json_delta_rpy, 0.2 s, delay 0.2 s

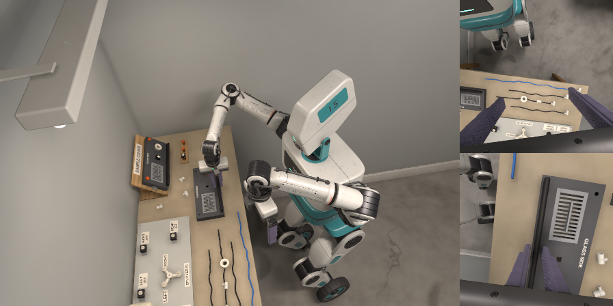R 417 -255 60, 0 0 -100, 96 -26 0, 23. L 393 199 397, 0 0 -100, 0 100 0, 128. Base. Camera 607 711 1384, -18 -64 -75, -92 39 -11

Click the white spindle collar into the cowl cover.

{"right": {"position": {"x": -0.4, "y": 0.8, "z": 38.7}}}
